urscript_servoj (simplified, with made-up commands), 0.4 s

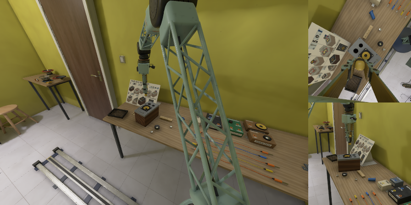R joints 6 35 80 0 66 109, 879 -96 315, 0 0 -100, -90 44 0, 30. Torso joints 31. Base. Head -24 32. Camera 62 174 722, 77 -34 -54, -40 -92 0
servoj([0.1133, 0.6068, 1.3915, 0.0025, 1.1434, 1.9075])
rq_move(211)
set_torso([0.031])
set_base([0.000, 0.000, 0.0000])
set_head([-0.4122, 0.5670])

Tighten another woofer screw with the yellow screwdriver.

servoj([0.1140, 0.6098, 1.3849, 0.0026, 1.1480, 1.2583])
rq_move(223)
set_base([0.000, 0.000, 0.0003])
